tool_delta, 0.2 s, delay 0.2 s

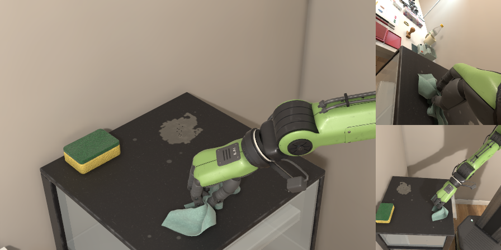R 17 742 807, -18 94 27, -98 -16 -12, 0, tips 18 41 123, 21 57 126, 3 48 126, -12 47 122. Camera 768, -1 58 81, 100 2 0

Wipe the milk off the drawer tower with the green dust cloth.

R457518475498503513500t498509497i499492497m501495497r500501500
